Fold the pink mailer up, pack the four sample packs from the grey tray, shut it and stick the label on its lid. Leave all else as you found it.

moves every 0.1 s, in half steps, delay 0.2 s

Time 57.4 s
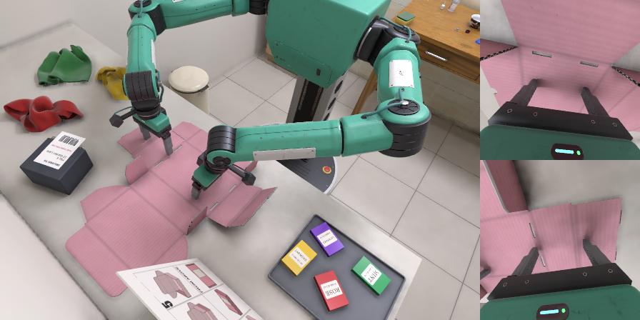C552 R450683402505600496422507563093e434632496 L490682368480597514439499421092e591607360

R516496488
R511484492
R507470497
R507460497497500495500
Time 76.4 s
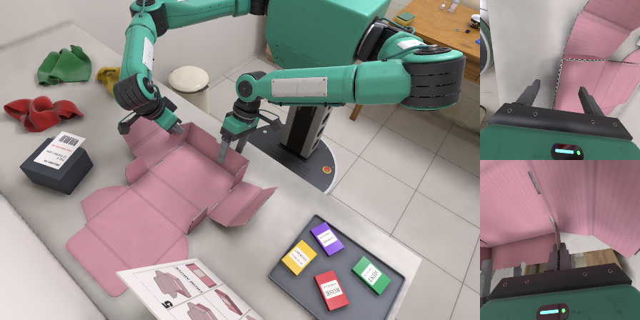C552 R467670407538588529431506572002e439624484 L504671385476593471442462428058e595581366

L502498500500500500461
hold
hold
hold
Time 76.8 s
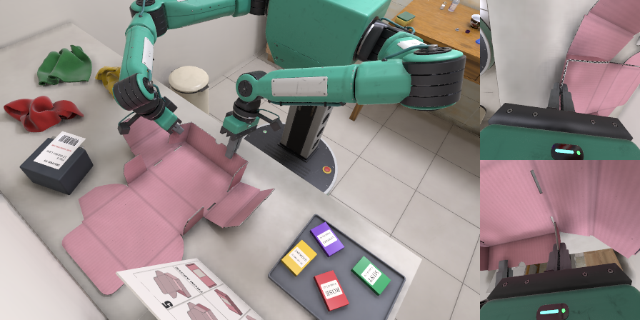C552 R467670407538588529431506573002e439624483 L505671385476592471442462428003e595581366

hold
L500500500502498498500
Le494498501
hold
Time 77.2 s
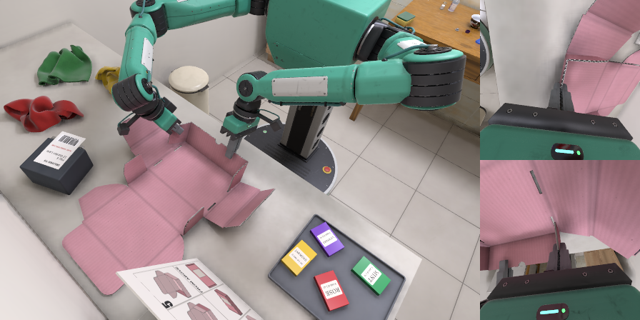C552 R467670407538587530431506573002e439624483 L504671385475592470441461429003e595581366

hold
R500498502500500500500
hold
hold
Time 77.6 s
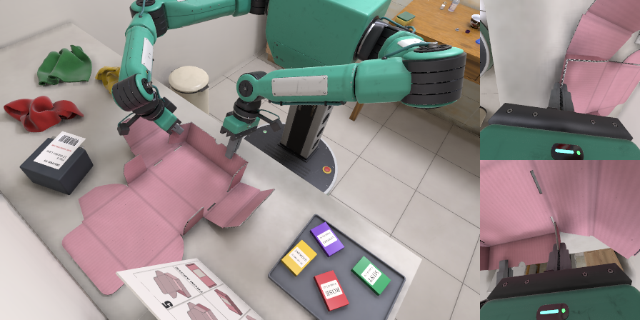C552 R467670407539587530432505573002e439624483 L504671385475592470441461429003e595580367

R504500503
R502498502500500500500
hold
hold
hold
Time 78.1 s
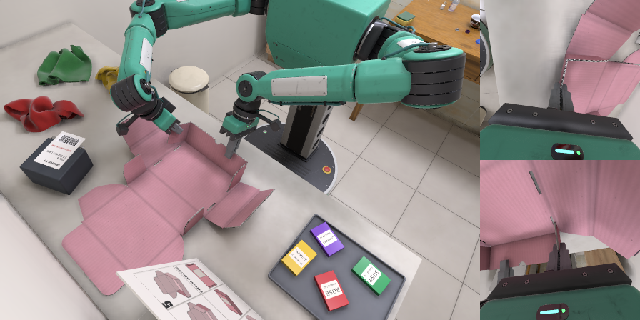C552 R466670407539587530432505573002e439624483 L504671385475592471441462429003e595580367

hold
R502498502500500502540
R502498502500500502540
R502498500498498500540
R502500500498498500540
R502500502500500500529
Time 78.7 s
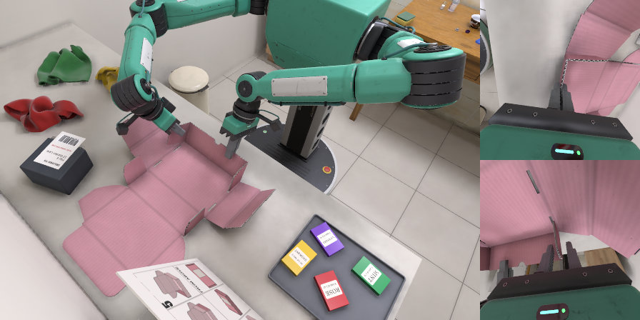C552 R466670407539587530432505573047e439624483 L504671385476592471442462428003e595580367

R502498502
hold
hold
R497484495498498502500e503478492 L500498498507498493500
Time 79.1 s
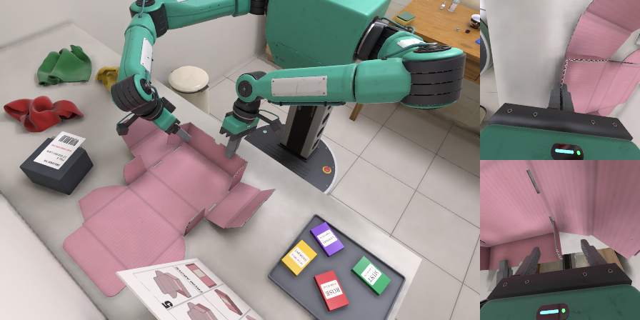C552 R466670407539587530432505573084e439624483 L504671385476592471442462428003e595580367

R484458485497498504500e511450483 L497496493518498485500e494510497
R474446474499510506500e515436478 L494496489528500478500
R469452463501528508500e517446480 L492496489530500474500
R466468455500548514500 L493502491525500479500
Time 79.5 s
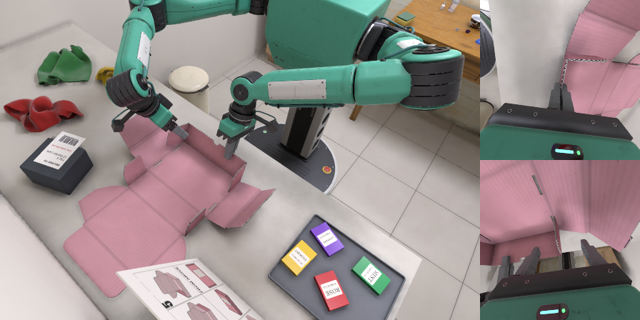C552 R463663403537588528433504574084e440615481 L503670384485597482439477424003e594583366

R465486450501564518500 L497508495
R463496448503574523500 L502514500
R463500446501576522500 L502520500
R462502444501576522500 L502522500
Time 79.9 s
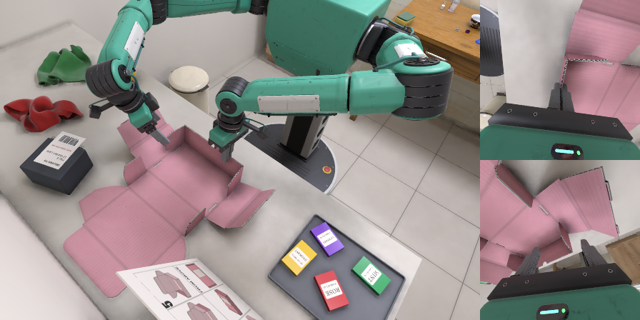C552 R455659393535593513473496596084e443609478 L502670382493599493437490423002e592586365

R458502445501576522500
R458500445500578524500
R459500449501576522500
R466506459501564518500
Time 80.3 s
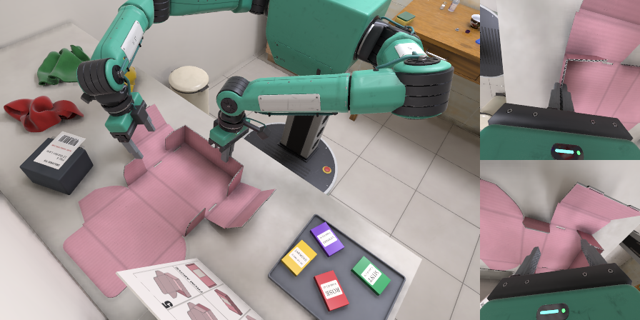C552 R446659381521598498531496595084e446606474 L502670382493599492437490423002e592586365

R480514473500542514500
R490514486501522508500
hold
R498502500500502502500
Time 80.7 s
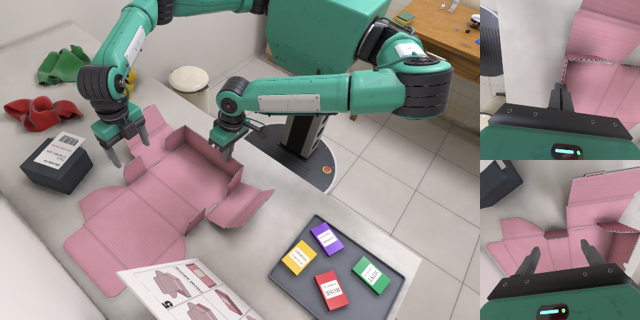C552 R440661374509599494562499578084e450605470 L502670382493599492437490423002e592586365

hold
hold
R499530496 L502524500
R496560489 L502528500
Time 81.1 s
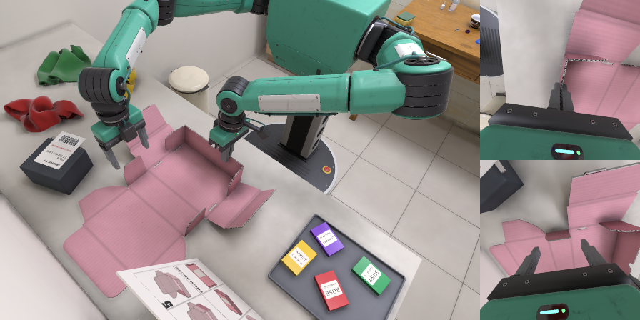C552 R440661374508600494563500578084e450605470 L502670382493599492437490423002e592586365

R499568494
R505556505
R512534516
R515510518
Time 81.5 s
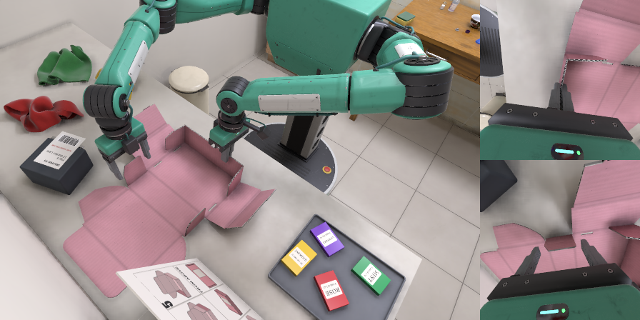C552 R440674373508600494563500578084e449612469 L502670382493599492437490423002e592586365

R513498518
R517496519500500498500
R515492518
R516488516 L500528500500496498500
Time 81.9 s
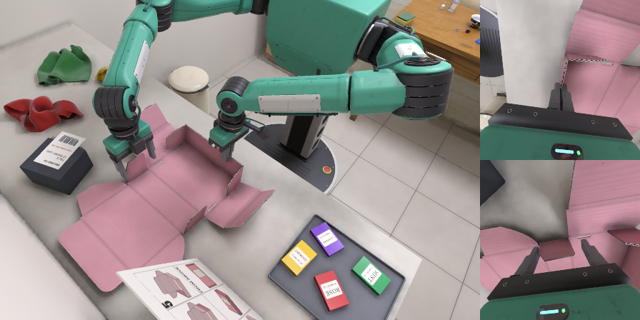C552 R443675377507599492563502577085e446611473 L502670382493600493436490424002e592587365

R516486516505500497500 L500528500500494498500
R517484519507500495500
R519480521509500493500
R521478523514498490500
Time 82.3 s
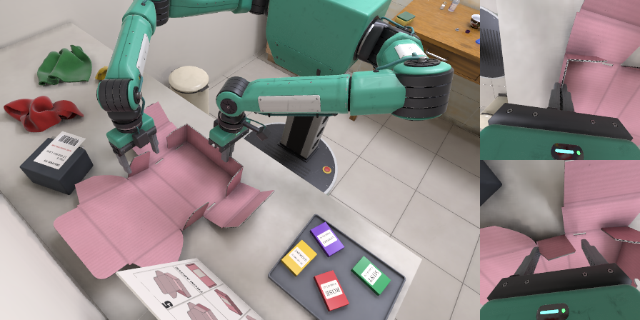C552 R445671379507599493564501577085e444608476 L502670382494600493436491424003e592587365

R523478526516498486500
R523482526516500486500
R524488528514500490500
R526492530511500492500
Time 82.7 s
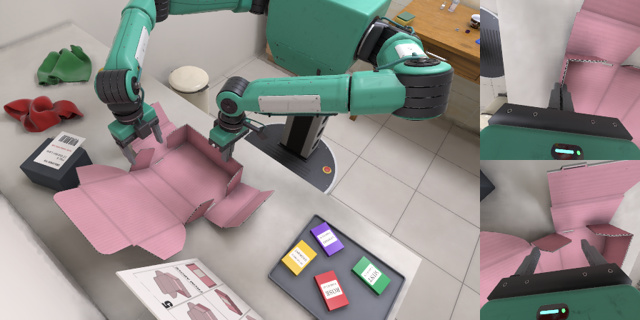C552 R449665384514599500563491577085e444606476 L502670382494600493436491424003e592587365

R526498532
R525506534
R525512534
R524518532502500498500
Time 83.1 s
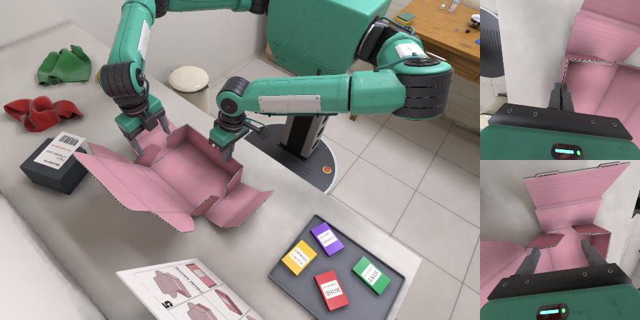C552 R454663390516599503563487576084e442605481 L502670382494600493436491424003e592587365

R517522521491500507500
R510524512482500515500
R505526505486500512500
R502524502
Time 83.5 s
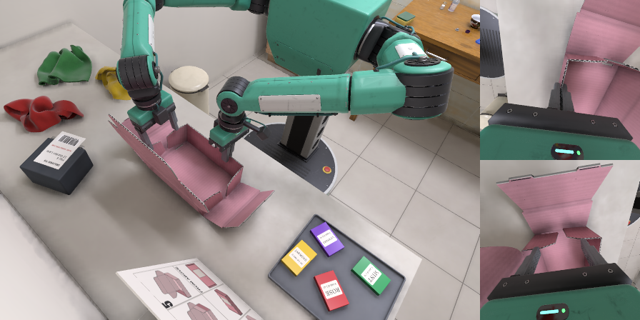C552 R458665394509599495564498577084e438604488 L502670382493600493436490424003e592587365

hold
hold
L498502498500500500500
hold
R500522502
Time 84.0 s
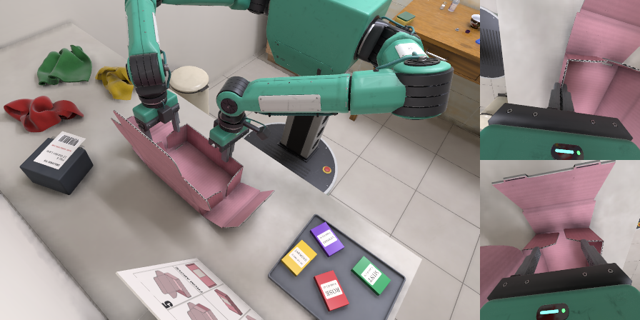C552 R458666394507599492564502577083e437604489 L502670382494600493436491424003e592587365

hold
L500500500500500500500
hold
hold
hold
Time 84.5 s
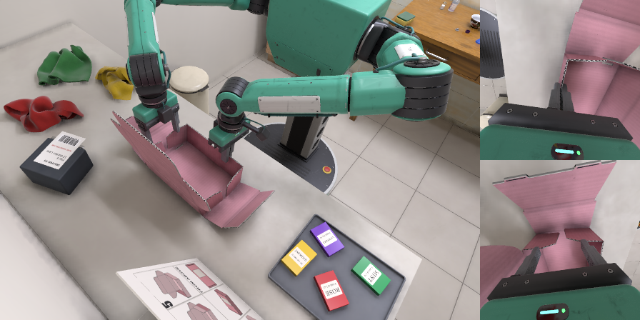C552 R458666394507599492564502577083e437604490 L502670382494600494434492425002e592587365

hold
L500500500500498500540
L500500500500498500540
L500500500500500500540
L500500500500500500530
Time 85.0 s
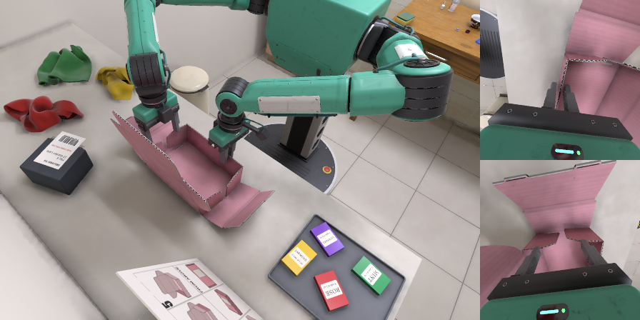C552 R458666394507599492564502577083e437604490 L502670382494600494435491425037e592587365

hold
hold
L502480500500496500500
L502446498498500500500
